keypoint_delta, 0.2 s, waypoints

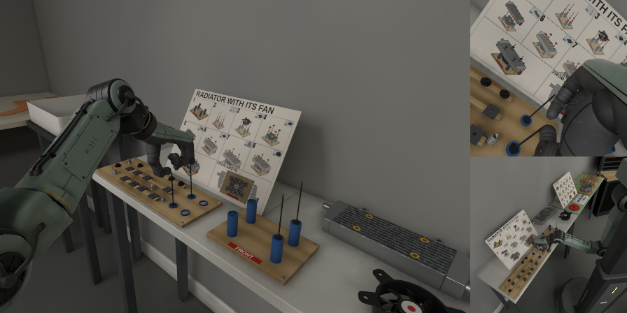R -147 343 686, 8 99 9, 65 -12 75, 2, tips 22 41 129, 24 72 131, 8 53 89, -13 48 79. Base. Camera 445, 1 39 92, 100 -4 0

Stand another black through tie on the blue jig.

R500515499503500504497501497t500500500i500500500m500500500r500500500 B500500500
